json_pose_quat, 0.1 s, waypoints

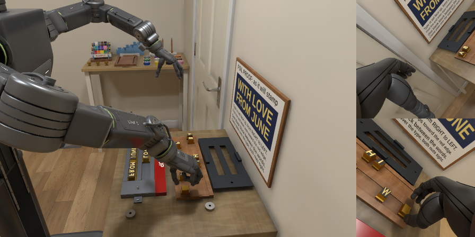R 540 -218 57, 0 0 -100, 100 -2 0, 32, tips 13 17 104, 20 62 106, 5 61 105, -9 34 55, -18 33 50. L 529 264 213, 0 0 -100, -97 26 0, 81, tips 13 10 103, 18 -89 104, 3 -90 105, -11 -90 102, -24 -88 86. Base. Camera 462 -766 555, 9 88 -47, 99 -11 0
{"right": {"position": [0.540, -0.218, 0.057], "rotation": [0.001, -0.714, -0.701, -0.001], "gripper": 0.032, "thumb": [0.013, 0.017, 0.104], "index": [0.020, 0.062, 0.106], "middle": [0.005, 0.061, 0.105], "ring": [-0.009, 0.034, 0.055], "little": [-0.018, 0.033, 0.050]}, "left": {"position": [0.529, 0.264, 0.213], "rotation": [0.002, 0.608, -0.794, 0.000], "gripper": 0.081, "thumb": [0.013, 0.010, 0.103], "index": [0.018, -0.089, 0.104], "middle": [0.003, -0.090, 0.105], "ring": [-0.011, -0.090, 0.102], "little": [-0.024, -0.088, 0.086]}, "base": [0.000, 0.000, 0.000]}

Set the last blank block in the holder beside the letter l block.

{"right": {"position": [0.540, -0.217, 0.052], "gripper": 0.031, "thumb": [0.013, 0.019, 0.104], "index": [0.020, 0.059, 0.105], "middle": [0.005, 0.059, 0.105]}}
